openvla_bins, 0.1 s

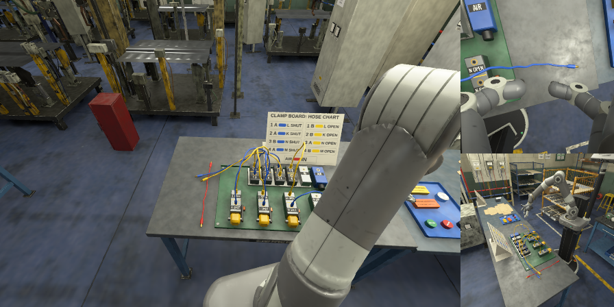R 563 128 797, 20 42 88, 94 15 -29, 28, tips 0 -26 157, 30 119 162, 0 25 160, -30 121 160. Base. Head -13 45. Camera 905, 0 -70 -71

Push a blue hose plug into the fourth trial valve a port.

132 129 128 124 117 120 47 128 128 128 128 127 129 128 128 128 128 128 128 128 128 128 128 128
